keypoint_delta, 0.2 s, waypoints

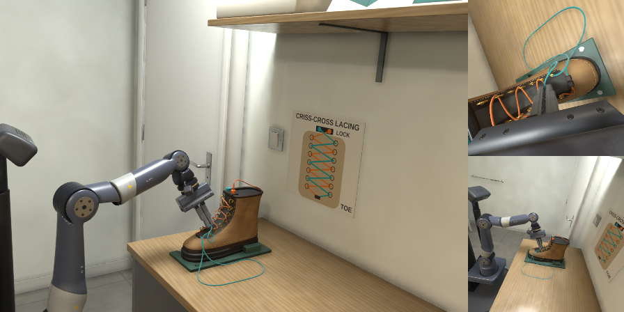R -51 521 1366, 52 85 -6, -79 45 -42, 4. Base. Camera 642, 1 21 98, 100 -6 0

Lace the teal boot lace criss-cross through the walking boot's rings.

R506501490486508527494504530 B500500500
